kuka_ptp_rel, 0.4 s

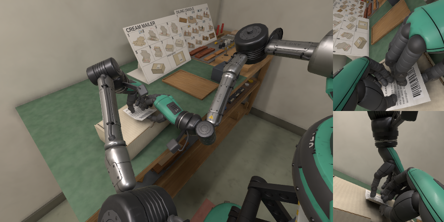R joints 92 21 -119 114 -11 -101 125, 529 -6 107, 79 2 -61, 60 -16 78, 18, tips 15 28 124, 21 62 126, 4 61 125, -13 62 121, -28 64 109. L joints 63 11 -40 72 62 -80 -45, 590 -12 94, 13 2 -99, -17 99 -1, 23, tips 13 -28 124, 21 -66 125, 4 -67 126, -12 -68 122, -28 -70 109. Torso joints 249. Base. Camera 213 290 477, 47 -60 -65, -79 -61 -1

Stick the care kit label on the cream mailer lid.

R: PTP_REL {A1 0.36, A2 0.34, A3 0.18, A4 0.58, A5 0.22, A6 -0.06, A7 -0.24}
R: GRIP(27.7)
R: SET_thumb({thumb_x 0.4, thumb_y -4.2, thumb_z 0.1})
R: SET_index({index_x 0.0, index_y 4.0, index_z 0.0})
R: SET_middle({middle_x 0.0, middle_y 3.8, middle_z -0.4})
R: SET_ring({ring_x 0.1, ring_y 3.9, ring_z 0.1})
R: SET_little({little_x -0.2, little_y 3.2, little_z 0.0})
L: PTP_REL {A1 -0.07, A2 -0.01, A3 -0.03, A4 -0.02, A5 -0.02, A6 0.06, A7 -0.02}
L: GRIP(35.4)
L: SET_thumb({thumb_x 1.4, thumb_y 1.3, thumb_z -0.3})
L: SET_index({index_x 0.1, index_y -2.1, index_z 0.5})
